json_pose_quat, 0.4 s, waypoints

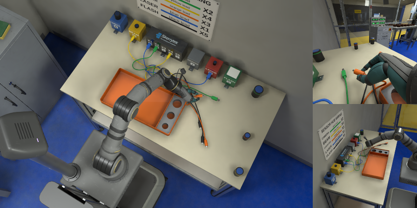R 562 -187 71, 53 -50 -68, -69 -73 0, 4, tips 14 27 104, 13 50 105, 5 38 52. Base. Camera -31 -352 1619, 28 20 -94, 50 -87 -3
{"arm": {"position": [0.562, -0.187, 0.071], "rotation": [0.148, 0.853, -0.338, 0.370], "gripper": 0.004, "thumb": [0.014, 0.027, 0.104], "index": [0.013, 0.050, 0.105], "middle": [0.005, 0.038, 0.052]}, "base": [0.000, 0.000, 0.000]}

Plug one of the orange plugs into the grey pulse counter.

{"arm": {"position": [0.616, -0.125, 0.071], "rotation": [0.053, 0.908, -0.123, 0.396], "gripper": 0.000, "thumb": [0.015, 0.035, 0.102], "index": [0.015, 0.041, 0.102]}}
